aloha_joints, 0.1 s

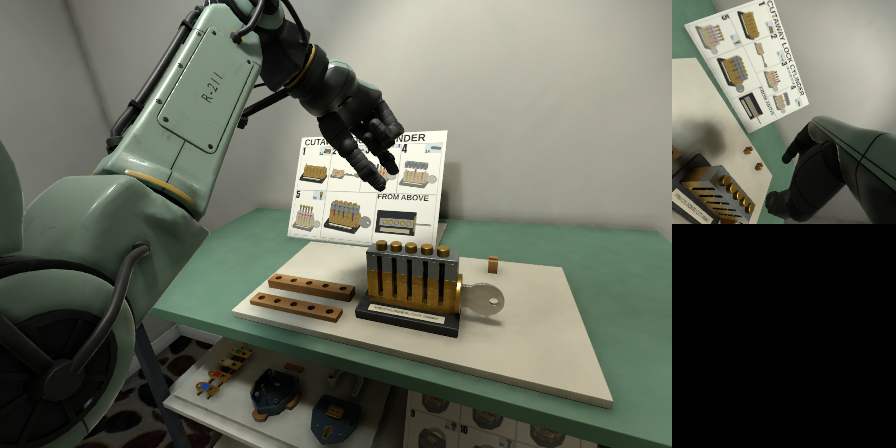R joints -30 -3 133 -29 -87 -14, 510 114 253, 27 -46 -85, 91 41 7, 31, tips 20 21 149, 19 91 151, 8 52 90, -13 49 80. Torso joints 772. Camera 155 -201 358, 58 73 -36, 75 -65 -10
[-0.525, -0.049, 2.323, -0.503, -1.522, -0.252, 0.27, 0.020, 0.021, 0.149, 0.019, 0.091, 0.151, 0.008, 0.052, 0.090, -0.013, 0.049, 0.080, 0.772]

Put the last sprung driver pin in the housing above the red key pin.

done
